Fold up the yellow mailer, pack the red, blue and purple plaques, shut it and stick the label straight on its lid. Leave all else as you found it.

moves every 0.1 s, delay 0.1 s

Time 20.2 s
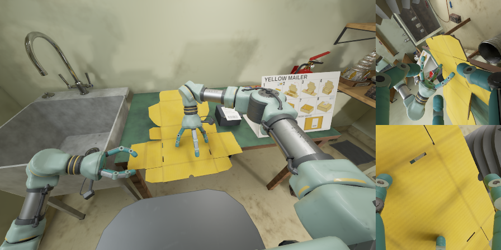C544 R506623343508587451420477444142t500418647i571541647m432545647e559561332 L448614309593533516468594495063t500540647i533480646m466480646e390627242 E491543

R503521499491496501500 L525546485501501492500
Rm503483504 L541532501
L554516510
Rm502482504 L561502513e539520518
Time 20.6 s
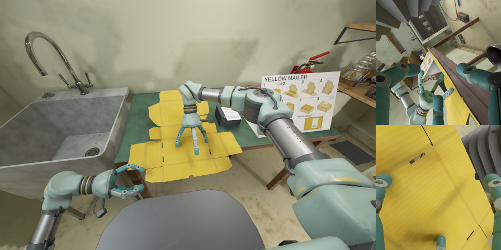C544 R506622343509585448420475446142t500418646i571541647m433546647e556561332 L457627303596524516476597496063t500540647i533480646m466480646e398634228 E491543

Rm502482503 L560495514
Rm501481503 L549485512
L536477510500499501500
Rm500480503 L521469509499499503500
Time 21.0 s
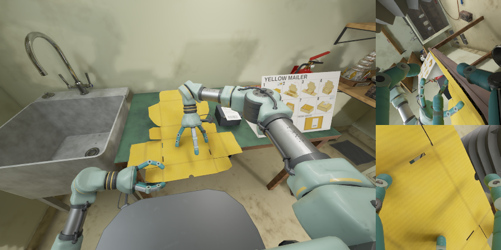C544 R506622343509585448420475446142t500418646i571541647m433546647e555560332 L475625306596524515476597496063t500540647i533480646m466480646e409639234 E491543

L511465510499500504500
Rm498480502 L504465516499500506500t500498499
Rt500507503 L501466522499500507500t500495499
Rm495480501 L499471529500500507500t500493499
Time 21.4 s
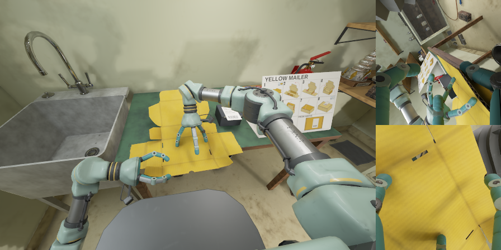C544 R506623344508585448421473444142t500417646i571541647m435544648e556561332 L479615309594529515471596495066t500545647i533480646m466480646e411638243 E491543

R505521494m494480501 L498477533500500507500t500492499
R505522494497498499500m493480501 L497484532500500506500t500492499
R505522493501498499500m492480500 L498490527500500504500t500492499
R506523491505499500500m491479500 L499494518t500492499
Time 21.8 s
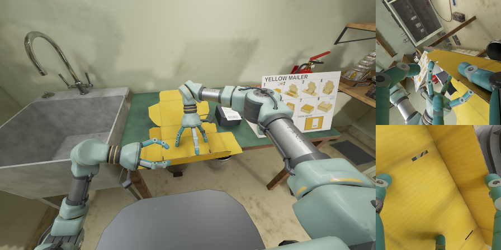C544 R506623344508586449422473443142t500418647i571541647m434543648e556561332 L478608318592536515464593493064t500542647i533480646m466480646e407632258 E491543

R506524488509499500500t500506502m491479499 L499496513
R505525486513498500500 Lt500488498
R505526485515498500500 Lt500486498
R505526485515498499500i499494502 Lt500482498
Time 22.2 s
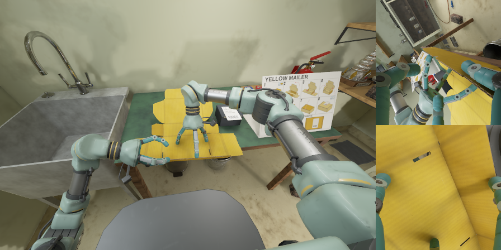C544 R507623343504592460422478441142t500415646i571549644m421534644e564562331 L477608320591538514463592491069t500549647i533480646m466480646e407630261 E491543

R505525486516497499500i498490503m506490503 Lt500478497
R504524486516497499500i496487505m509493504 Lt500474497
R503525485517496499500t500513505i494483507m512496506 Lt500471496
R503525485518496499500t500514505i492480508m515498506 Lt500468495
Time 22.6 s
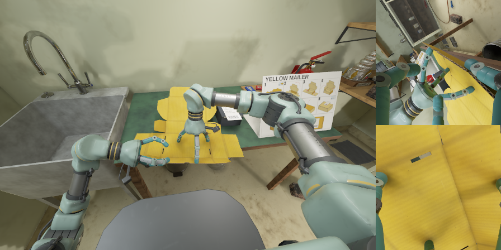C544 R507625341499597477421485440142t500412644i575555641m415528642e572563329 L477609320591538514463592490071t500553647i533480646m466480646e407631260 E491543

R503527485518496498500t500513505i490478509m517501507 L503492504t500466494
R504528486516496498500t500509503i487475510m520505508 L500492500t500463493
R505528487514495497500i484474511m521508508 L494493495t500461492
Rt500504501i481472512m523510508 L483496491t500458490
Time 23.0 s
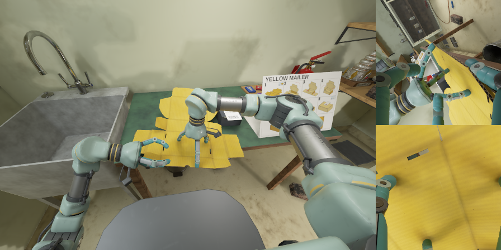C544 R507625340496600493421492439142t500423649i580553639m416524643e577564327 L477610319592538514464593490071t500553648i533480646m466480646e407631259 E491543

Rt500502500i479469513m525512508 L471499489e480496483
Rt500499500i476467514m526512508 L460501495t500461488e475492485
Rt500498499i474464514m529512508 L458501504e475488493
R504526493504495494500t500497499i471462514m529511508 L469499519t500467487e483486510
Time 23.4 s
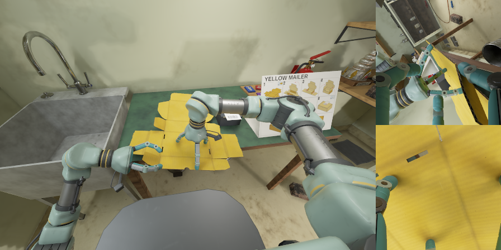C544 R507626339496600497422495438142t500421648i580546642m425533646e578565327 L468612316592536515464593492057t500531645i533480646m466480646e403632252 E491543

Rt500503501i480474505m505505500 L489502531t500494496
Ri490486501m502505500 L508502538t500515506
Ri496494501m501505500 L521501537t500525510
Rt500500501i499500500m501505500 L531500529t500523508
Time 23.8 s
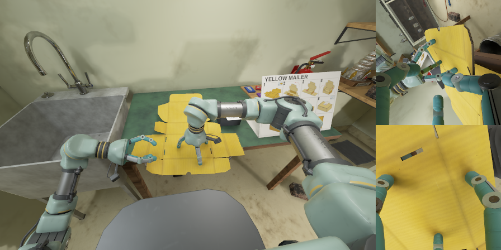C544 R507628339498600503423501437129t500420647i560517652m434538648e577565328 L465612326592537515464593494049t500520641i533480646m466480646e400628257 E491543

Rt500499500i503504499m500506499 L538500519t500514504
Ri506507498m500505499 L542500506
Rt500498499i508511498m500505499 L542499495
Ri509512497m499504499 L535499488t500501500
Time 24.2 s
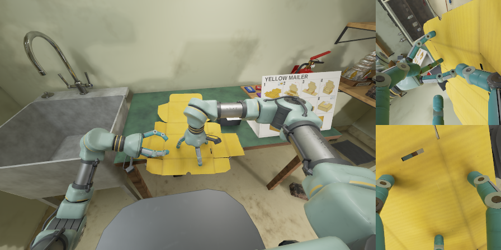C544 R507628339499600504423502436134t500420648i563522651m432541648e577565328 L477613331592537515463593494062t500538647i533480646m466480646e407628265 E491543

Ri508512497 L525499486501501501500
Rt500498499i507510497m499503500 L509499489507504503500
Rt500497499i505509497 L495498492514509506500e488494501
Ri503507497 L479497493523515509500e474485502
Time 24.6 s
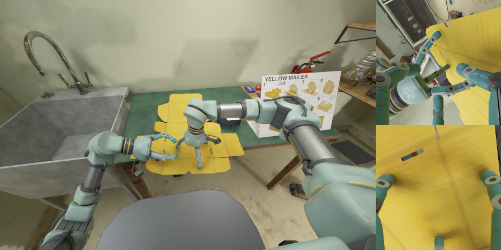C544 R507628339499600505423502436142t500420647i572535647m430542647e577565328 L484612327591538514461592498062t500539647i533480646m466480646e411631265 E491543

Rt500497499i501507498m499502499 L467497489529519511500t500502500i502499500m498499500e462480498
Rt500498499i499507498m499501499 L452497482532517510500
Ri498505499 L440499473531513507500
Rt500499500i498503500 L432501463529509502500
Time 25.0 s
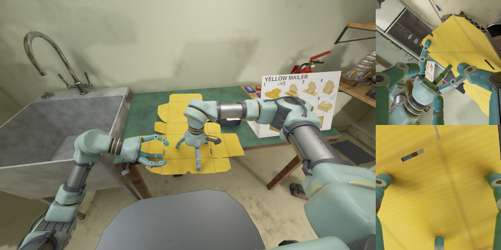C544 R507628338499600505423502436142t500417646i573544645m430542647e577565327 L472612323589544511455582534065t500541647i535480646m465479646e401626264 E491543

Rt500501501i498500501m499500500 L431505455525508499500t500502500i502499500m498499500e456493426
L434510449522507496500e465494418
Rt500502502i498498502 L441517449520506495500t500502500e476495418
Rt500503502i498497502 L454532459520504494500
